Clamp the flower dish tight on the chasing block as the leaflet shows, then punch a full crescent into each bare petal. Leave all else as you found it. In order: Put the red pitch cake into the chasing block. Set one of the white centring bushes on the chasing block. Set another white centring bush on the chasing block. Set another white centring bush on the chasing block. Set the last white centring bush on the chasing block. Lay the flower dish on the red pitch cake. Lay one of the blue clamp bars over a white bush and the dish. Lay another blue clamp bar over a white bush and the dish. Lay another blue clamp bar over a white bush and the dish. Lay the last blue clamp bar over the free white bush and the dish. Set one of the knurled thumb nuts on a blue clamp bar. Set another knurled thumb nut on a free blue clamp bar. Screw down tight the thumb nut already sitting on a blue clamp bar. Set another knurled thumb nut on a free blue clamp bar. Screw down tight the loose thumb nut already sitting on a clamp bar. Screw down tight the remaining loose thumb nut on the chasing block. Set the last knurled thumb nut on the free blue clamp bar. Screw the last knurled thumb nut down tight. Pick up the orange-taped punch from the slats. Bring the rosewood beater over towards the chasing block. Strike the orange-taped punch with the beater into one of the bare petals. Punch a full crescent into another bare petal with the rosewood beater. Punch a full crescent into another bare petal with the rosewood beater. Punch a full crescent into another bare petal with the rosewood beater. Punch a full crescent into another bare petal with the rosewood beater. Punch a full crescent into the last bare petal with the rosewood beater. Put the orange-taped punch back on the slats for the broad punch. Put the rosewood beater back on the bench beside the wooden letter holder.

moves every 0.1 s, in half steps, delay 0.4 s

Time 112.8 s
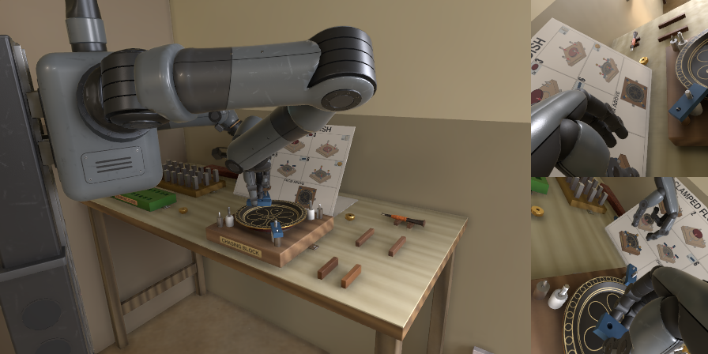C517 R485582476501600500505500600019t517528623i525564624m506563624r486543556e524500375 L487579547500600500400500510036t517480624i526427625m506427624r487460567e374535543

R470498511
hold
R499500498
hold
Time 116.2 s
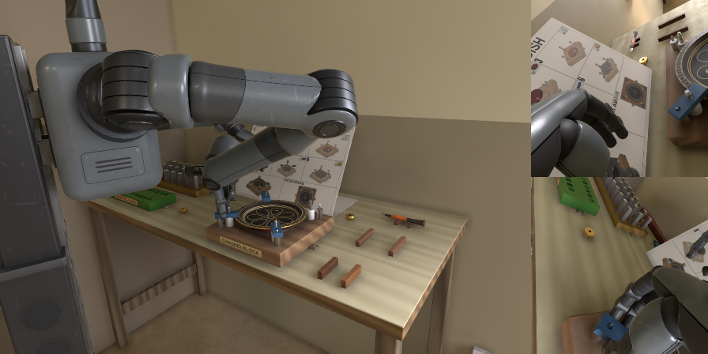C517 R464594483500600500486500599024t517525623i525566624m506566624r486543556e523514395 L487580547500600500400500510036t517480624i526427625m506427624r487460567e374535543

Rr500499504
Rr500499503
Rr500499502
hold
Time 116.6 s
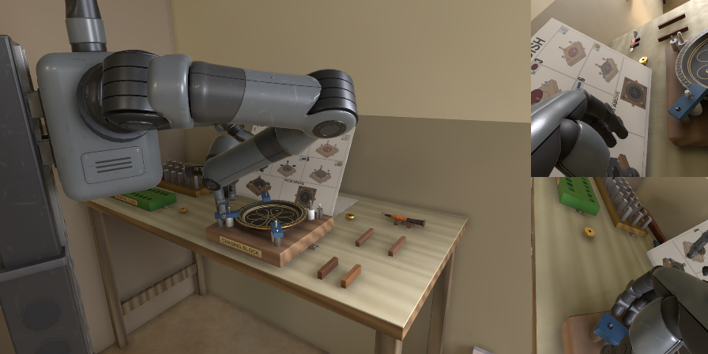C517 R464594483500600500486500599036t517520623i526572624m506573624r487542562e523514395 L487579547500600500400500510036t517480624i526427625m506427624r487460567e374535543

R500496500 L500498500
R500480500 L500490500
R500460500 L498482501
R500442500e504446499 L498486501
R497434499
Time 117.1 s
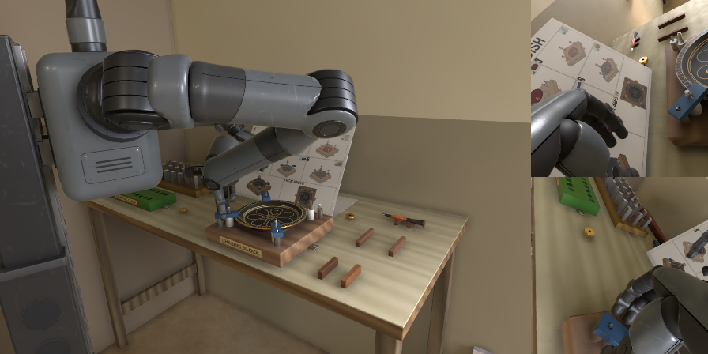C517 R464594483500600500486500599037t517520623i526573624m506573625r487540566e523514395 L487579547500600500400500510036t517480624i526427625m506427624r487460567e374535543

R500442500
R500458500
R500478500
hold
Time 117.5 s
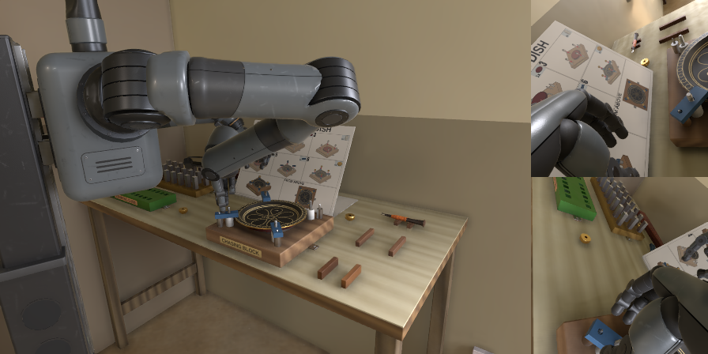C517 R464586483500600500486500599037t517520623i526573624m506573625r487540567e524507395 L487577547500600500400500510036t517480624i526427625m506427624r487460567e374534544

R500500500
hold
B500500501
B500500510
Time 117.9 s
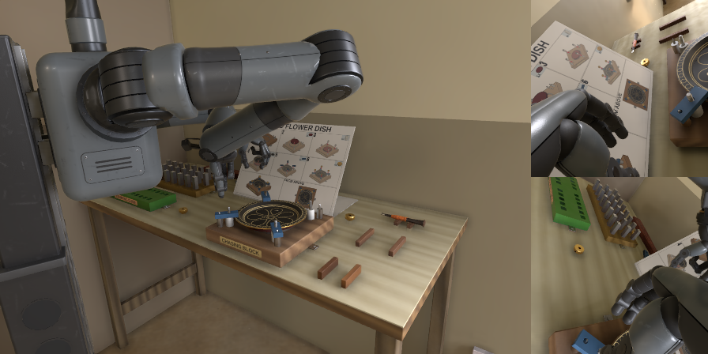C517 R464577483500600500486500599037t517520623i526573624m506573625r487540567e524499394 L487577547500600500400500510036t517480624i526427625m506427624r487460567e374534544

B500500525
R498500501 B500500543
L497500503 B501500557
L495500504 B501500566
B501500569
R500500500500498500500 B500500566
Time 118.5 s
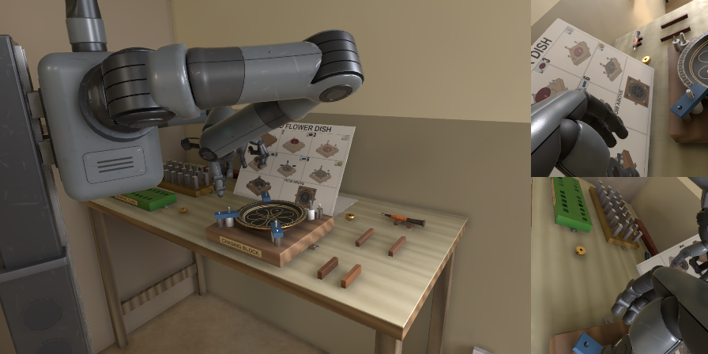C517 R462577485500600500483500599037t517520623i526573624m506573625r487540567e524499397 L484577549500600500400500507036t517480624i526427625m506427624r487460567e370534543

R499500498 B500500559
B500500546
B501500531
L504500499 B501500513
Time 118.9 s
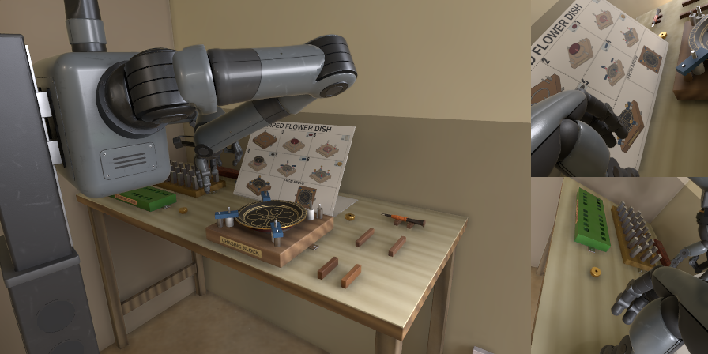C517 R449577495500600500466500594037t517520623i526573624m506573625r487540567e527499420 L458577562500600499401500488036t517480624i526427625m506427624r487460567e349534534

R506500498500502500500 L506500498
hold
hold
hold
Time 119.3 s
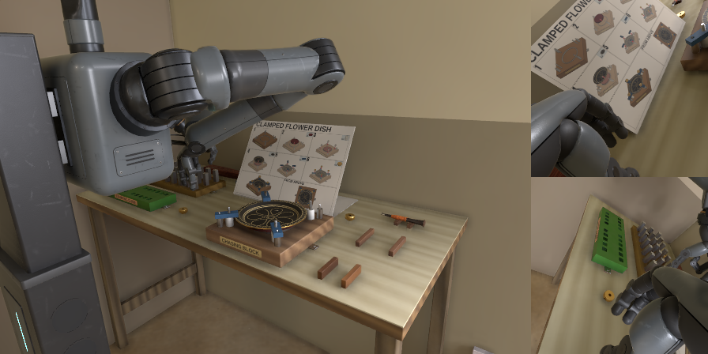C517 R438577500500600500451500587037t517520623i526573624m506573625r487540567e526499438 L437577568501600500403500474036t517480624i526427625m506427624r487460567e333534525

hold
hold
hold
hold
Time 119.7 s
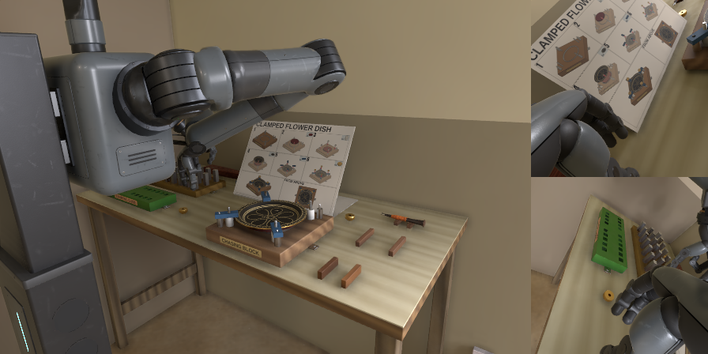C517 R439577500500600500452500588037t517520623i526573624m506573625r487540567e526499438 L438577568500600500403500474036t517480624i526427625m506427624r487460567e333534525

hold
L521494522500498500500t500502500i500498500m500498500
L542488547500494500500
L560484564500492500500
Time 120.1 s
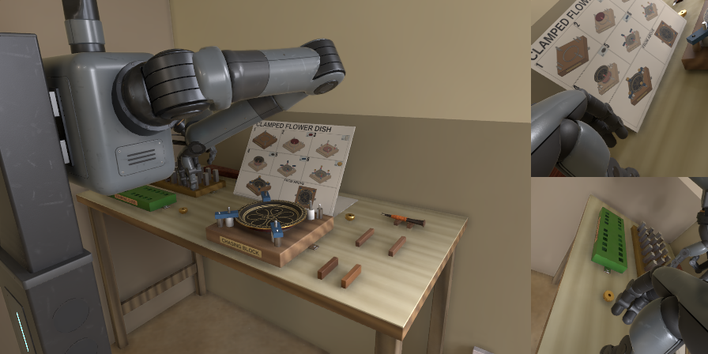C517 R439577500500600500452500588037t517520623i526573624m506573625r487540567e526499438 L438577568500600500403500474036t517480624i526427625m506427624r487460567e333534525

L570482573500490500500
L571480577502490499500
L572482579502488499500
L572494579503486501500
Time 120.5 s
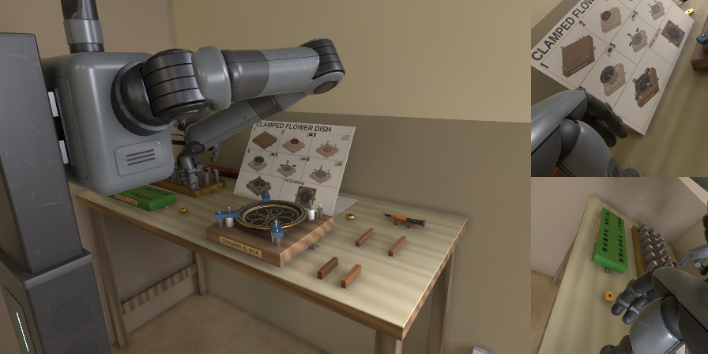C517 R438577500501600500452500588037t517520623i526573624m506573625r487540567e526499438 L442576573500600500404500472038t517481624i526426625m506426624r487460567e338535528

L569512576503486501500
L558544562
L541574545
L519596525
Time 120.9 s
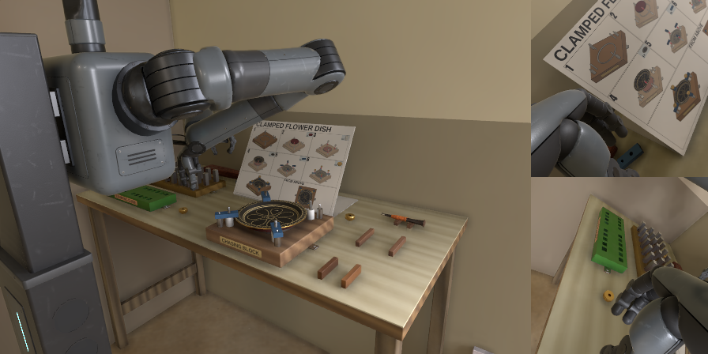C517 R439577500500600500452500588037t517520623i526573624m506573625r487540567e526499438 L457572589500600499406500465039t517481624i526425625m506425625r487460567e358537537

L505604509
L497592499
L497568499
L497538499
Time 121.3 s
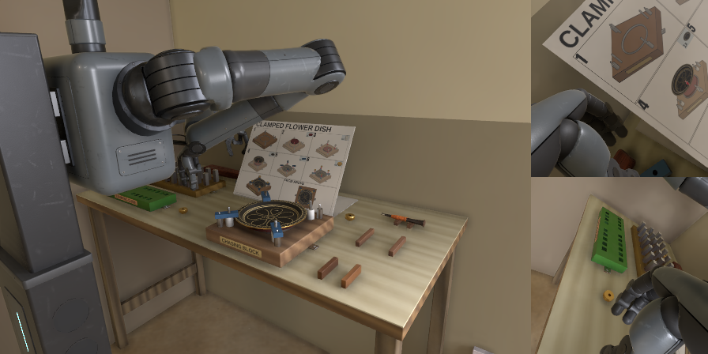C517 R439577500500600500452500588037t517520623i526573624m506573625r487540567e526499438 L469580603499600499409499459039t517481624i526425625m506425625r487460567e377538539

hold
L500500500
hold
hold
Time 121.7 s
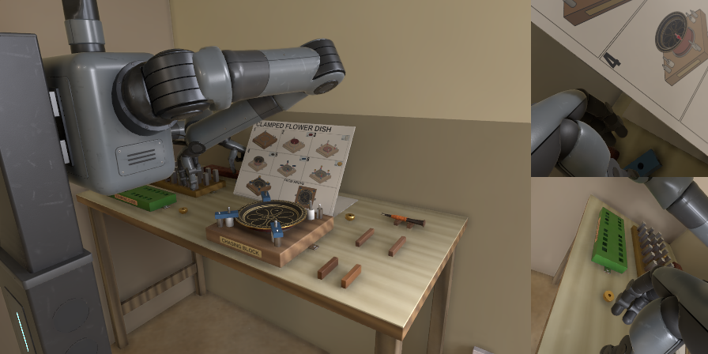C517 R438577500500600500452500588037t517520623i526573624m506573625r487540567e526499438 L470599604500600500409500459039t517481624i526425625m506425625r487460567e382543536

hold
hold
hold
hold
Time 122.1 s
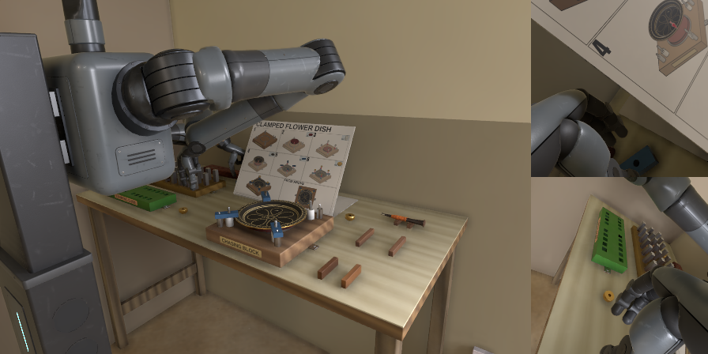C517 R439577500500600500452500588037t517520623i526573624m506573625r487540567e526499438 L470600604500600500409500459039t517481624i526425625m506425625r487460567e382544536

L502500499
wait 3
L499516498499498498500t500498500i500501500m500501500
L500530500t500492499i500504499m500503499r500500499
L500536500t500498500i500502500m500501500r500499500
L503530501t500493499i500504499m500503499r500500499
L500528500t500502500i500500501m500501500r500500501
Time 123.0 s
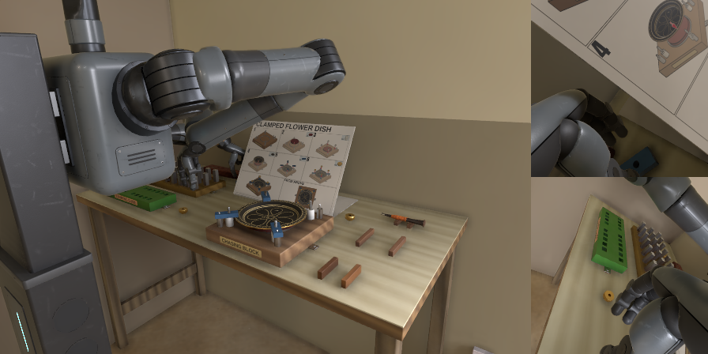C517 R439577500500600500452500588037t517520623i526573624m506573625r487540567e526499438 L470600604500600500409500459039t517481624i526425625m506425625r487460567e382544536

L499524498
L497516499m500500501
L500506500
Li500500499
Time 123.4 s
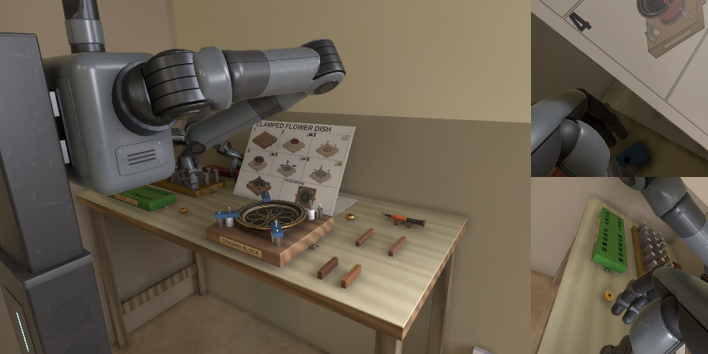C517 R439577500500600500452500588037t517520623i526573624m506573625r487540567e526499438 L471607604501600500409500458032t517477623i526428624m506427624r487459566e384546534

Lt500498500i500505499m500503500
Lt500492501i499507500m500508500
Lt500490500i500505500m500505500
Lt500496500i500505500m500505500
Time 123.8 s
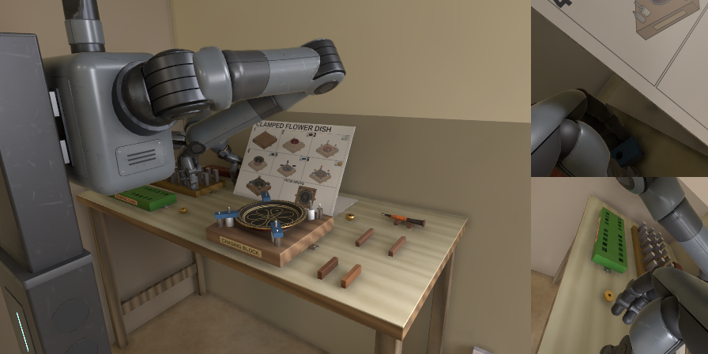C517 R438577500500600500452500588037t517520623i526573624m506573625r487540567e526499438 L471611604501600500409501458034t517479623i526428625m506428625r487460567e385547534

Li500502500m500501500
Lt500495499i500504499m500504499r500500499
Lt501488496i500506498m500506497r500500497
Lt501484495i499507498m500507497
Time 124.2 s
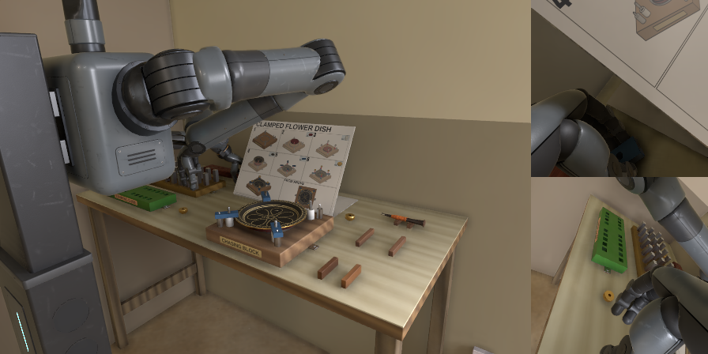C517 R438577500500600500452500588037t517520623i526573624m506573625r487540567e526499438 L471611604501600500409501458022t517472624i525434625m506434625r487460567e385547534

Lr500500497
Li499508498m500507498r500500497
Lr500500497
Lr500500497
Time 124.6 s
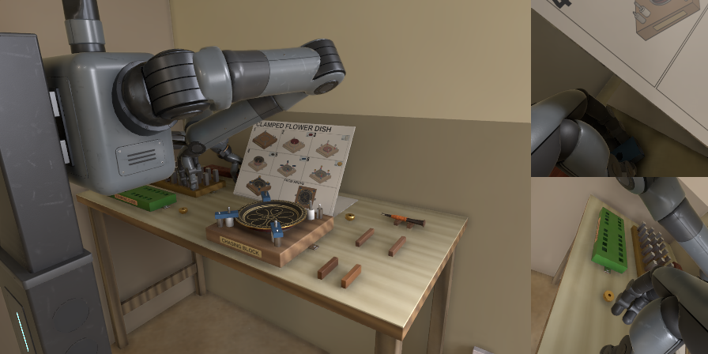C517 R439577500500600500452500588037t517520623i526573624m506573625r487540567e526499438 L471611604501600500409500458019t517472623i525435624m506435624r487460565e385547534

hold
L500494500t502486496r500500497
L500468500
L497438499
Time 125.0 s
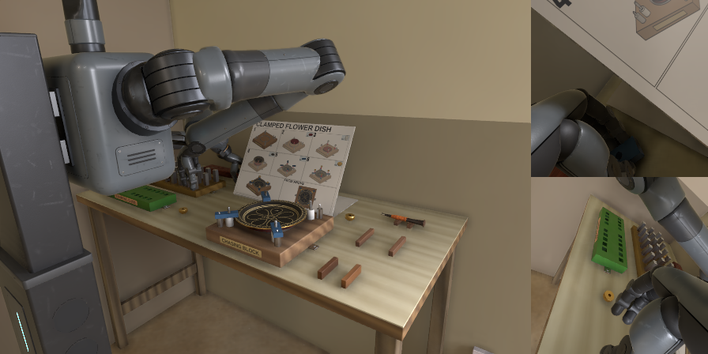C517 R439577500500600500452500588037t517520623i526573624m506573625r487540567e526499438 L471611604501600500409501458019t517471623i525436625m506435625r487460562e385547534

L491412493m500508497r500499498
L485400480e445476517
L468408464
L452422449r500498499
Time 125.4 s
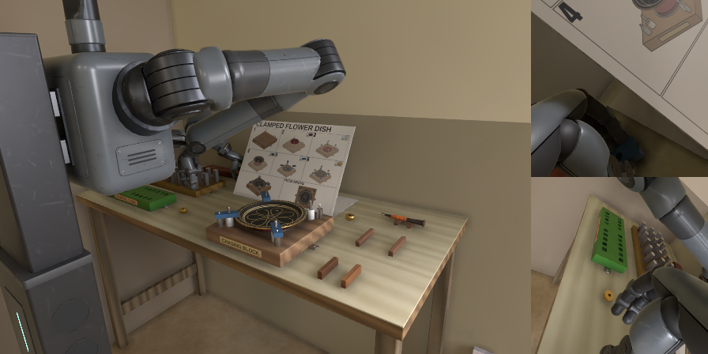C517 R439577500500600500452500588037t517520623i526573624m506573625r487540567e526499438 L471606604501600500409501458019t517471623i525436625m506435625r487460558e384546534

L441432436500500500500
L435442429
L434448428
L434452428
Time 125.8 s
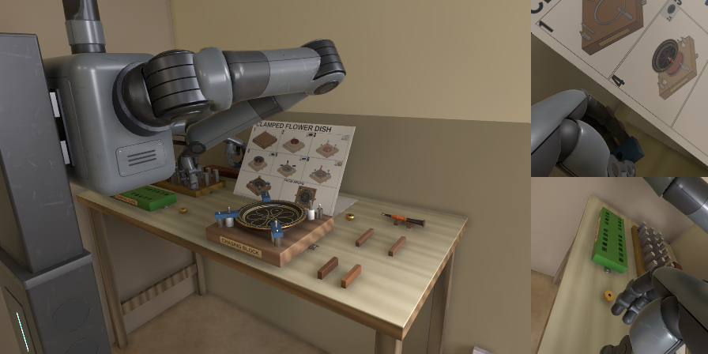C517 R439577500500600500452500588037t517520623i526573624m506573625r487540567e526499438 L466587599501600500409501458019t517471623i525436625m506436625r487459557e373542537

L434452428
L435454429
L445462441
L459472455
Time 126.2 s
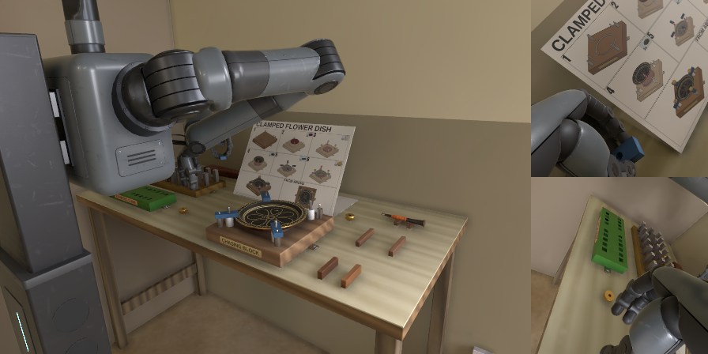C517 R438577500500600500452500588037t517520623i526573624m506573625r487540567e526499438 L452574584501600501409502458019t517471623i525436625m506436625r486457556e352539534

L479484476
hold
L500500500
hold
